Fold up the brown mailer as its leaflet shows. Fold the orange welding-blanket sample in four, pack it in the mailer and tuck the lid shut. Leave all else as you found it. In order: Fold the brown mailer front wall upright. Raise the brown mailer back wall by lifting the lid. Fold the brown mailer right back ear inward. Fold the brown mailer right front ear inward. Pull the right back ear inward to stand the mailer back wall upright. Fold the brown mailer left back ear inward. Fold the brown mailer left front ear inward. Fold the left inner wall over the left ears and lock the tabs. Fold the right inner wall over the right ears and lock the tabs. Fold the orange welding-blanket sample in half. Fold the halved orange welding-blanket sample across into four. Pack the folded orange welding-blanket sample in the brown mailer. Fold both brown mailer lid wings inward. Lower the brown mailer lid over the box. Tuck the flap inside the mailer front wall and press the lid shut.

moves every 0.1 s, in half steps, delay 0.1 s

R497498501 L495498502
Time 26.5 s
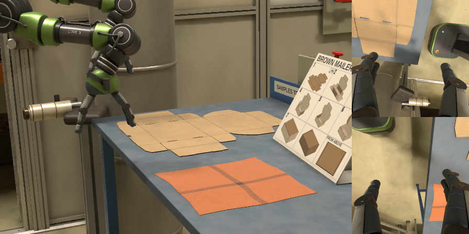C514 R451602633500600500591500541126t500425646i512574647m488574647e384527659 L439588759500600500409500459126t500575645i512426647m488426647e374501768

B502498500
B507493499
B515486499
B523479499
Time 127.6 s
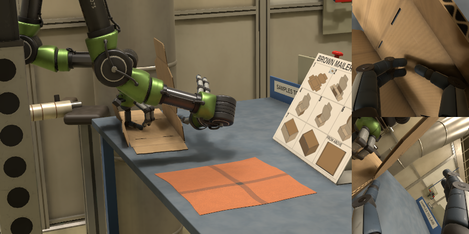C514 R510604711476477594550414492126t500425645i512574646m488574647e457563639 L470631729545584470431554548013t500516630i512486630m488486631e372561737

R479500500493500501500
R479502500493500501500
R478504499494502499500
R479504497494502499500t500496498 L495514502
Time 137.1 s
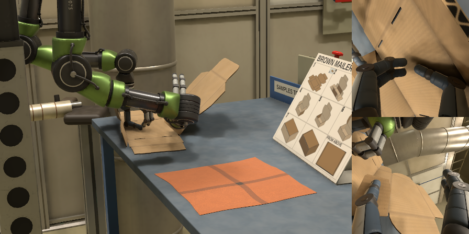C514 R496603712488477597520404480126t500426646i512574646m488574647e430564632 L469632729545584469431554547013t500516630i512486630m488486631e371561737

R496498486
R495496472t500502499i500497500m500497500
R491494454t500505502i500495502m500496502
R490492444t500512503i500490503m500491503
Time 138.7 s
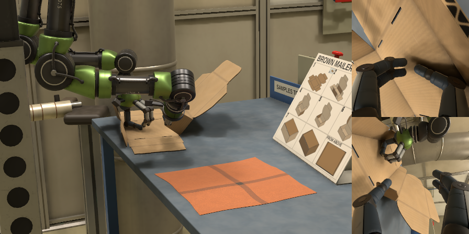C514 R490602697479510597509401513082t500454647i512551648m488553648e420563632 L469632729545584469431554547013t500516630i512486630m488486631e371561737

R489500496477492492500t500491499i500503498m500504498
R490500497476492489500t500490499i500503498m500502498
R490500497476494489500t500497499i500500499m500498499
R490500497475494491500t500503500i500496500m500498500
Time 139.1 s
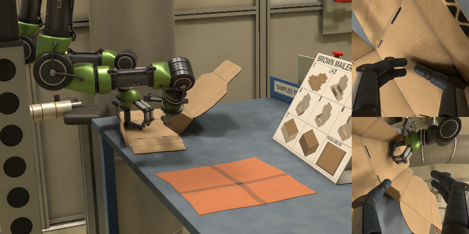C514 R488602696476523594504403525084t500450646i512550647m488552647e419562631 L469632729545584469431554547013t500516630i512486630m488486631e371561737

R489500496475494491500m500498500
R489500496475492491500t500510500i500493500m500494500
R482504490475492491500t500504500i500496500m500495500
R476506485476494494500t500504500i500495500m500495500
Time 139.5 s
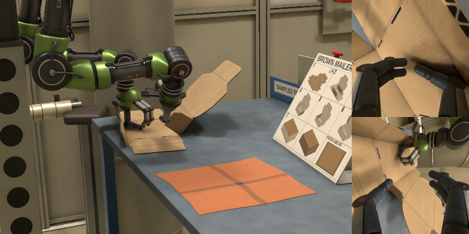C514 R486603696474539588497408539076t500454646i512546647m488548647e418562629 L469632729545584469431554547013t500516630i512486630m488486631e371561737

R466512475474496497500t500501500m500495500
R458516468475496500500t500505500i500496500m500497500
R451518464475496500500t500503500m500497500
R448520462475498500500t500503500i500497500m500497500
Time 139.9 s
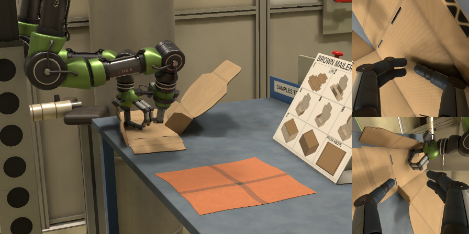C514 R480605691472554579493416554065t500459646i512541647m488542647e415561626 L469632729545584469431554547013t500516630i512486630m488486631e371561737

R447520464477498501500t500512498i500490499m500490499
R444520465477498501500t500505500i500495500m500495500
R441520470481498501500t500504500i500495500m500495500
R438518475484500500500t500502500i500498500m500498500
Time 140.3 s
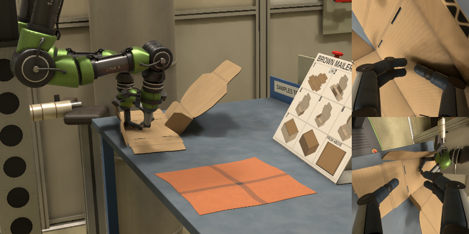C514 R471609684471565571492425566051t500467645i512534646m488536646e408558621 L469632729545584469431554547013t500516630i512486630m488486631e371561737

R438518480487502499500t500512498i500492499m500491499
R436518483489502499500t500505500i500495500m500495500
R436518483489502499500i500496501m500496501
R439520487489500499500t500501502i500496501m500496501
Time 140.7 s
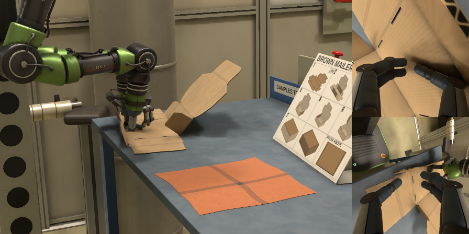C514 R460612680472570565492430571039t500473644i512529646m488530646e401554613 L469632729545584469431554548013t500516630i512486630m488486631e371561737

R447526493491500500500i500496500m500495500 Lt500508504
R455534503493500501500t500504500i500495500m500495500
R465544515t500504500i500495500m500494500
R470548522496500500500t500505499i500498500m500497500
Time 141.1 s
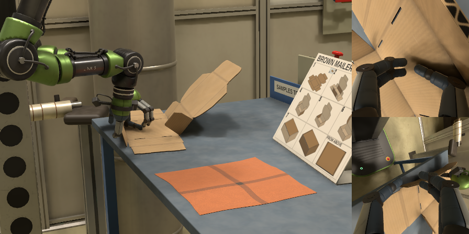C514 R450617679473574562492434575033t500475646i512524647m488525647e401550602 L469632729545584469431554548013t500516630i512486630m488486631e371561737

R479544522t500513496i500492498m500491498
R486532517t500503499i500498499m500497499
R492518510t500509497i500491498m500491498
Rt500495502i500501501m500501501
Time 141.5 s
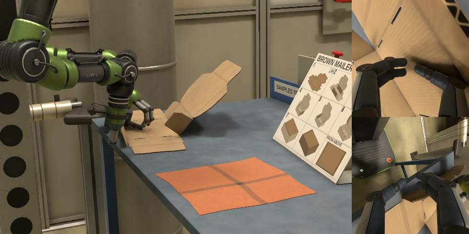C514 R447625683473575561492436576019t500483644i512519646m488519646e409551596 L469632729545584469431554548013t500516630i512486630m488486631e371561737

R499502502i500501501
hold
hold
hold
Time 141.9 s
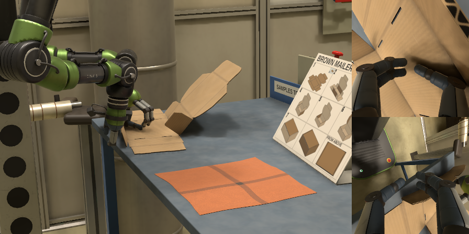C514 R446625683473575561492436576023t500479645i512519646m488520647e410551596 L469632729545584469431554548013t500516630i512486630m488486631e371561737

hold
hold
R502500501
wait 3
R509504500
R521506500501502498500
R531508501
R538506501500504496500
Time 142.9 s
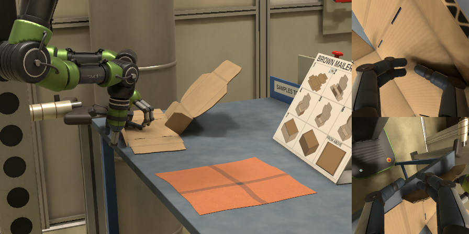C514 R448626683473575561492435576023t500479645i512519646m488520647e409552598 L469632729545584469431554548013t500516630i512486630m488486631e371561737

R543502501
R546498500500504496500
R547494501500504496500
R545494502500504496500
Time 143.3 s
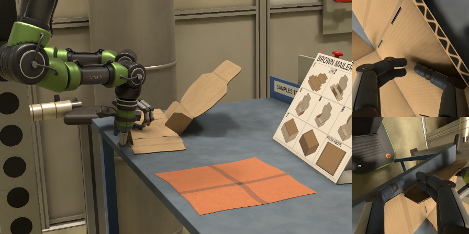C514 R454626683475575561492435576024t500479645i512519646m488520647e407553604 L469632729545584469431554548013t500516630i512486630m488486631e371561737

R544494508500504496500m500499500
R542494514502504496500
R539494521502504496500
R535494528503504495500
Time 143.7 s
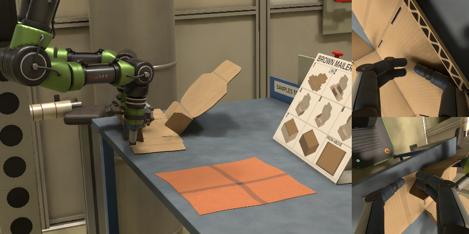C514 R462625684479575562492435576023t500479645i512519646m488519647e407555609 L469632729545584469431554548013t500516630i512486630m488486631e372561737

R529494534500504496500m500501500
R524494539502504496500
R517494544
R512494545501502498500
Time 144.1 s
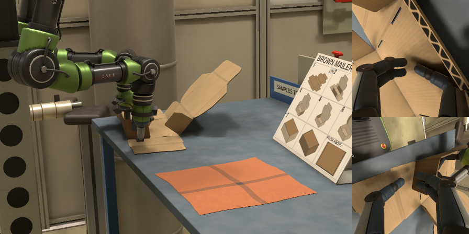C514 R468624690483575564492435575023t500479645i512519646m488519646e412558612 L469632729545584469431554548013t500516630i512486630m488486631e372561737

R504494546501502498500m500502500
R499496543
R494496540501496498500
R491496536501490498500 Lt500507504
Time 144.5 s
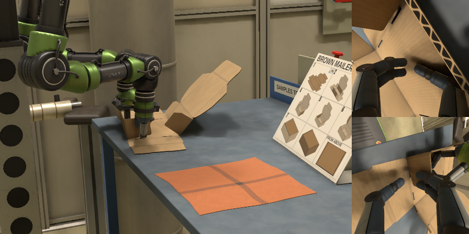C514 R469623697484575564492434575023t500479645i512519646m488520646e418560613 L469632729545584469431554548013t500516629i512486630m488486631e371561737

R490498535503486499500
R486500533503484499500i500502501m500499500
R484502530503484499500
R480502528501486498500
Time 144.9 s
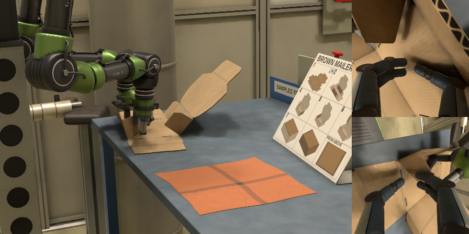C514 R467623703480574564487433573023t500479645i512518646m488521646e422561614 L469632729545584469431554548013t500516629i512486630m488486631e371561737

R481502522500488500500i500502501
R484502516500490500500
R491502509
Ri500502500
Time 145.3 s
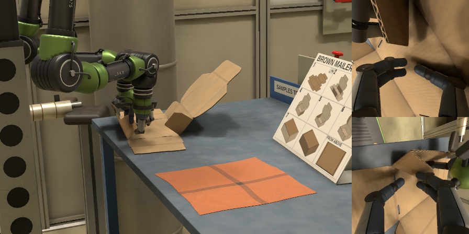C514 R464623707476574562480433572023t500479645i512520647m488520646e425562615 L469632729545584469431554548013t500516629i512486630m488486631e371561737

hold
hold
R504500493500502500500
R509498487500506500500
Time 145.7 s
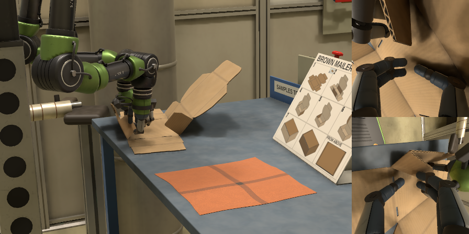C514 R464623708475574562480433571024t500479645i512520647m488520646e425562615 L469632729545584469431554547013t500516629i512486630m488486631e371561737

R516498475498508499500 Lt500508504
R522498469499510497500
R524498465497512496500
R525498463497512496500i500499500
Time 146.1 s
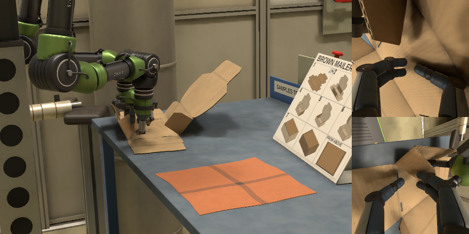C514 R466623704478574563482433572024t500479645i512521647m488520646e423561614 L469632729545584469431554547013t500516629i512486630m488486631e371561737

R528498465497512496500
R530498466499510497500
R532498467499508497500
R532498467497508496500
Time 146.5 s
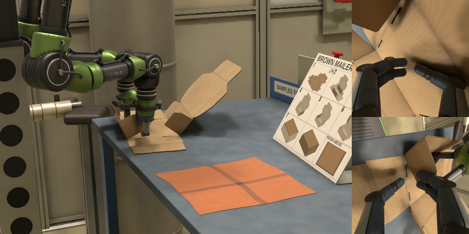C514 R470623699483575563486434574024t500479645i512520647m488520646e419560614 L469632729545584469431554547013t500516629i512486630m488486631e371561737

R533498468498508495500
R535498469498506495500
R539498476
R541500484499504497500
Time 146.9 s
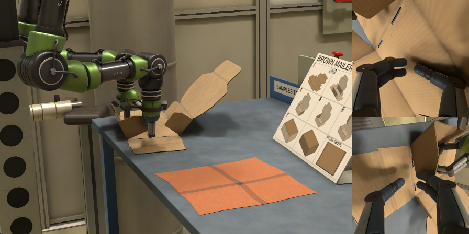C514 R477622692488576564488435575024t500479645i512520647m488520646e416560615 L469632729545584469431554547013t500516629i512486630m488486631e371561737

R543500492
R546502496
R548502496
R547502498
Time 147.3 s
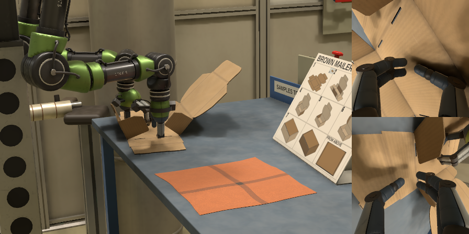C514 R484622690490576564488435575024t500479645i512520647m488520646e417561620 L469632729545584469431554547013t500516629i512486630m488486631e371561737

R545502502
R544502508
R540502518
R534502525
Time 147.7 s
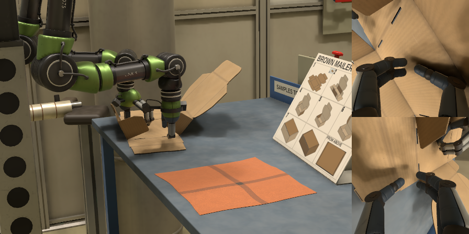C514 R492623690490576564489435575024t500479645i512520647m488520646e422563625 L469632729545584469431554547013t500516629i512486630m488486631e371561737

R522500530500502500500
R507496533500506500500
R492492535500510500500
R483490534500512500500
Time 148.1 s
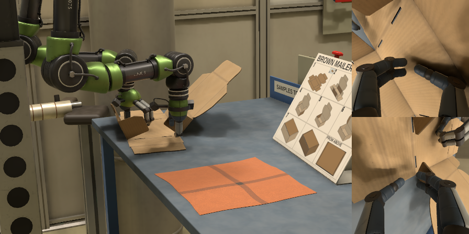C514 R497623695491576564489435576024t500479645i512520647m488520646e427564628 L469632729545584469431554547013t500516629i512486630m488486631e371561737

R481492535500512500500
R483494539500514500500
R488496539500516500500
R490498538500516500500
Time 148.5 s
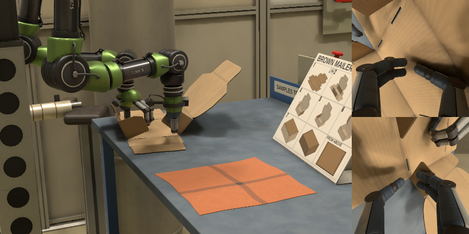C514 R495622701495577564494436576024t500479645i512520647m488520646e428564626 L469632729545584469431554547013t500516629i512486630m488486631e371561737

R494502536500516500500
R498504533500514500500
R502506533502514501500
R505506532502514501500m500502501
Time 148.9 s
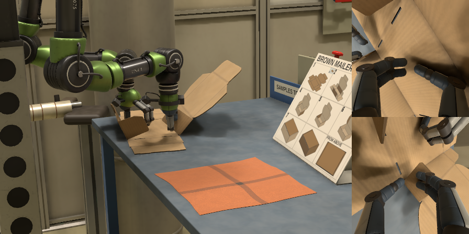C514 R493622708502577564503436577023t500479645i512520647m488519646e430564627 L469632729545584469431554547013t500516629i512486630m488486631e371561737

R509510533500514500500
R510512531500514500500
R510512524500512500500
R506508517500508500500m500503501
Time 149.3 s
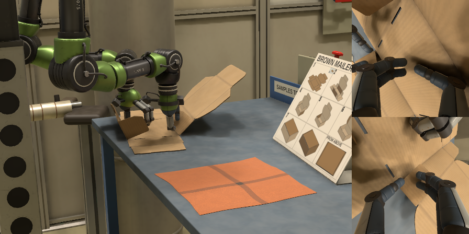C514 R495623714508577564509436576023t500479645i512520647m488519646e433564629 L469632729545584469431554547013t500516629i512486630m488486631e371561737

R502504508500504500500
hold
R502500501m500502500
hold
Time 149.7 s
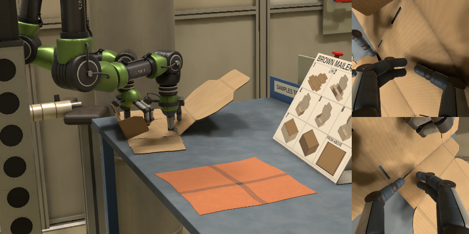C514 R496624716510577564512436576024t500479645i512520647m488520647e434564630 L469632729545584469431554547013t500516629i512486630m488486631e371561737

Rm500501500
R500500500 Lt500509504
R498500499
R496496491500496500500
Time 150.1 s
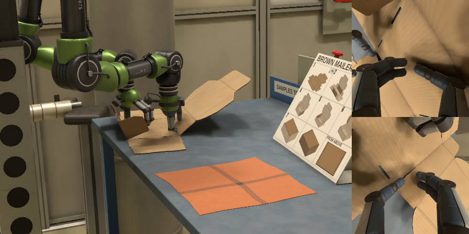C514 R496624716510576564512436576024t500479645i512520647m488521647e435565630 L469632729545584469431554547013t500516629i512486630m488486631e371561737

R492492482500492500500
R490488469500486500500m500499500
R490486460500482500500
R491488454500478500500 Lt500508505
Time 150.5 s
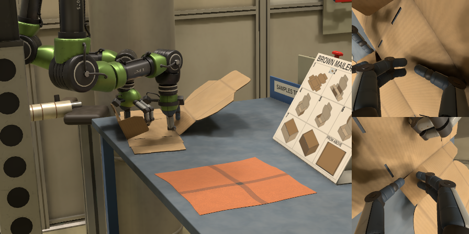C514 R495623713508576564509435576024t500479645i512520647m488521647e433564628 L469632729545584469431554547013t500516629i512486630m488486631e371561737

R496490454499478502500t500499500
R498492458496478503500
R500494463494480503500i500501500m500501500
R499494468490480506500
